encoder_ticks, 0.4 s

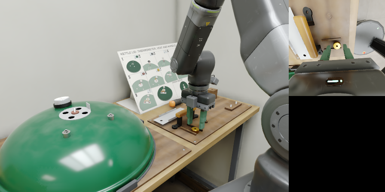R joints 5 44 106 0 30 -111, 453 -98 38, 0 0 -100, -96 -28 0, 41. Torso joints 439. Camera -78 359 410, 84 -40 -36, -44 -90 -2
2102,2547,3254,2047,2390,786,41,439

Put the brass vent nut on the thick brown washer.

2100,2578,3256,2048,2358,788,41,439
